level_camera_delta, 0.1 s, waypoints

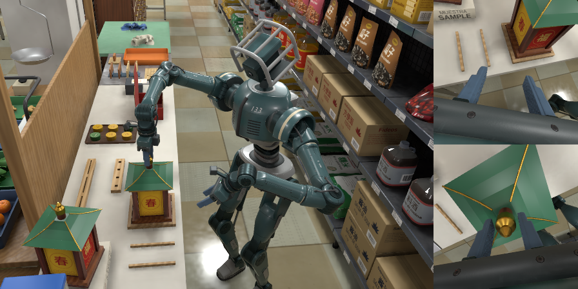R -233 879 1219, 0 100 0, 14 0 99, 38. L -12 925 1052, -68 70 21, 30 0 95, 58. Base. Camera 1154, 2 55 84, 100 -4 0

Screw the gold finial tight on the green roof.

R500501500500442500500 L500500501 B500500500
